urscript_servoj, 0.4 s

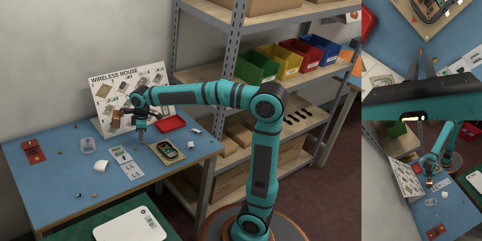R joints -4 3 109 0 68 -31, 666 37 846, 0 0 -100, -57 82 -1, 18. Camera -23 1036 1829, 36 -73 -58, -87 -49 8
servoj([-0.0622, 0.0511, 1.8957, -0.0040, 1.1870, -0.5426])
rq_move(214)

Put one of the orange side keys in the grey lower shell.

servoj([-0.0553, 0.0481, 1.9247, -0.0037, 1.1620, -0.5250])
